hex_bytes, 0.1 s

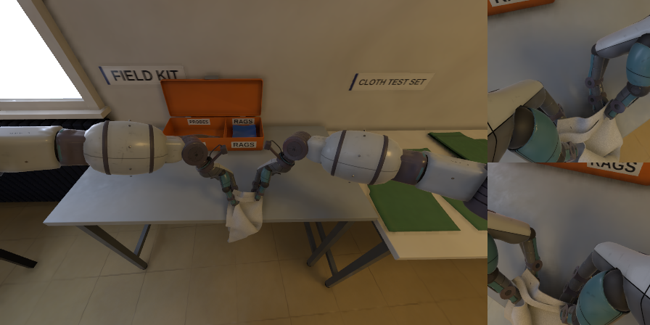R 53 578 394, -36 68 -64, -22 60 77, 0, tips 21 49 152, 30 68 154, 6 69 153. L -39 580 374, 37 68 -64, -21 -61 -77, 0, tips 21 -49 153, 29 -70 154, 6 -69 154. Base. Head 0 45. Camera 1447, 0 71 71, 100 0 0

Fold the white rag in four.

7FC8277E9800800800FFF8008008008008008008008008007FC7D77ED800800800FFF800800800800800800800800800800800800800800
